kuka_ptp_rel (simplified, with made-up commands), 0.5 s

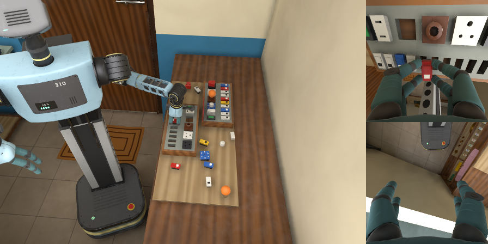R joints 127 44 -101 115 -60 92 159, 380 -130 427, 0 0 -100, 0 100 0, 112, tips 19 -66 131, 19 66 131, -19 66 131, -19 -66 131. L joints -49 -3 58 130 -145 103 -66, 51 462 95, -14 -3 -99, 92 -37 -12, 15, tips 19 15 129, 19 -16 131, -19 -16 130, -19 15 130. Torso joints 807. Base. Camera 926 226 1132, -62 20 -76, 30 95 0

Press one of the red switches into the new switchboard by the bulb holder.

R: PTP_REL {A1 0.04, A2 -0.02, A3 0.04, A4 -0.15, A5 0.07, A6 0.10, A7 -0.09}
L: PTP_REL {A1 -1.48, A2 0.92, A3 -1.23, A4 0.52, A5 0.73, A6 -1.05, A7 1.66}
L: GRIP(0.0)
SET_torso({t1 -0.9})
